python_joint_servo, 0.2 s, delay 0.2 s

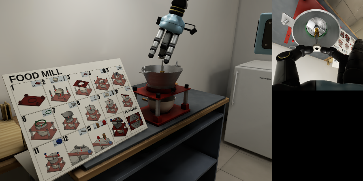R joints 47 26 32 141 -29 5 -98, 516 -98 276, 26 11 -96, -29 96 3, 20, tips 0 -25 158, 30 119 162, 0 18 160, -30 121 160. Torso joints 687. Base. Camera 175 722 393, 47 -83 -29, -87 -50 0
arm.servo_j([0.824, 0.456, 0.554, 2.458, -0.502, 0.081, -1.707])
arm.gripper.move(0.020)
arm.move_thumb(0.000, -0.025, 0.158)
arm.move_index(0.030, 0.119, 0.162)
arm.move_middle(0.000, 0.018, 0.160)
arm.move_ring(-0.030, 0.121, 0.160)
torso.move(0.687)
base.move(0.000, 0.000, 0.000)

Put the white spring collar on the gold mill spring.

arm.servo_j([0.803, 0.463, 0.523, 2.467, -0.511, 0.058, -1.705])
arm.gripper.move(0.005)
arm.move_thumb(0.000, -0.023, 0.157)
arm.move_middle(0.000, 0.014, 0.158)
arm.move_ring(-0.030, 0.122, 0.160)
